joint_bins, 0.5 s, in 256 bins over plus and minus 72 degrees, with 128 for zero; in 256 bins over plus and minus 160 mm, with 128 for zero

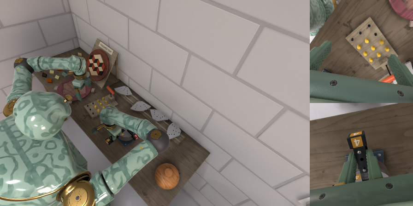R joints 112 12 -104 116 121 -89 125, 366 1 107, 0 0 -100, -5 100 0, 20. L joints 106 71 -83 123 141 -124 36, 411 321 193, -1 1 -100, 86 51 0, 110. Torso joints 259. Base. Camera 104 -454 992, 53 40 -75, 69 -72 10

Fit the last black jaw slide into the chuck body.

128 128 128 126 128 128 126 0 128 128 128 128 128 128 128 255 128 128 128 128
